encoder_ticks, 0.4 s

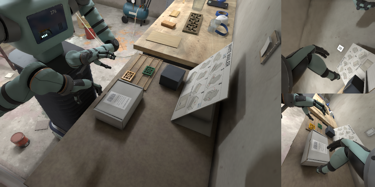R joints 42 56 -17 113 113 -91 10, 463 -186 183, 5 10 -99, 43 90 11, 66, tips 13 0 104, 18 79 106, 3 79 105. L joints 42 15 -76 118 -18 -144 115, 405 38 179, 86 38 -34, -38 1 -93, 67, tips 12 1 104, 18 -78 105, 3 -79 106. Torso joints 271. Base. Camera 810 -450 665, -28 60 -75, 87 49 6
2526,2683,1850,3329,3331,1012,2160,66,13,0,104,18,79,106,3,79,105,2527,2221,1180,3387,1842,413,3352,67,12,1,104,18,-78,105,3,-79,106,271,0,0,2048

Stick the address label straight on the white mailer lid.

done
